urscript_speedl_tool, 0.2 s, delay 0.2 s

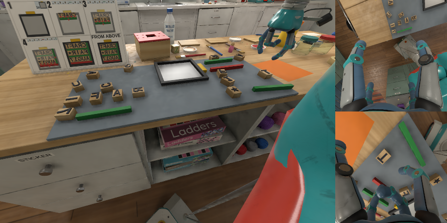R 368 168 472, -1 100 -1, -96 -1 -26, 68, tips 0 -98 105, 30 0 123, 0 -17 79, -30 0 123. L -321 -266 182, 0 100 0, 74 0 67, 126, tips 0 73 123, 73 0 123, 0 -73 123, -73 0 123. Base. Head -42 45. Camera 274, 0 71 71, 100 0 0

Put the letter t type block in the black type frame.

speedl(in_tool([-0.004, -0.034, 0.042, 0.00, 0.00, 0.03]), a=5) # right
rq_move(118) # right
set_thumb([0.000, 0.000, 0.000]) # right
set_index([0.000, 0.000, 0.000]) # right
set_middle([0.000, 0.000, 0.000]) # right
set_ring([0.000, 0.000, 0.000]) # right
speedl(in_tool([0.000, 0.000, 0.000, 0.00, 0.00, 0.00]), a=5) # left
rq_move(0) # left
set_thumb([0.000, 0.000, 0.000]) # left
set_index([0.000, 0.000, 0.000]) # left
set_middle([0.000, 0.000, 0.000]) # left
set_ring([0.000, 0.000, 0.000]) # left
set_base([0.000, 0.000, 0.00])
set_head([0.00, 0.00])
